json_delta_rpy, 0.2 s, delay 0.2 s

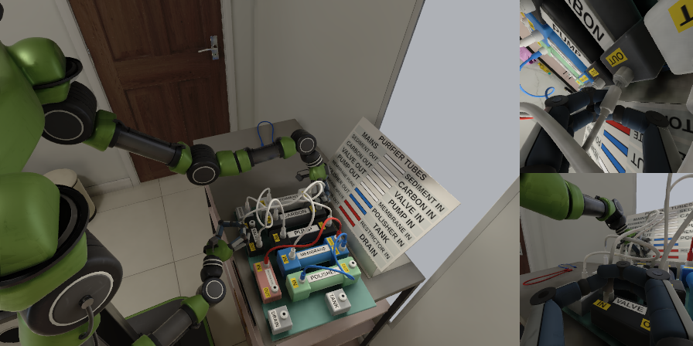R 440 39 965, 87 44 25, 44 -90 5, 0, tips 0 -7 125, 12 -2 124, -12 13 131. L 735 -7 961, -12 -77 -63, 76 33 -55, 0, tips 0 -5 122, 12 0 130, -12 6 126. Base. Camera 250 -514 1757, 30 65 -70, 91 -41 1

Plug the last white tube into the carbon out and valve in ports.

{"right": {"position": {"x": -0.2, "y": 0.3, "z": 0.1}}, "left": {"grip": 0.19, "thumb": {"thumb_x": 0.0, "thumb_y": 6.3, "thumb_z": 0.8}, "index": {"index_x": 0.0, "index_y": -7.2, "index_z": 1.2}, "middle": {"middle_x": 0.0, "middle_y": -9.0, "middle_z": 0.7}}}
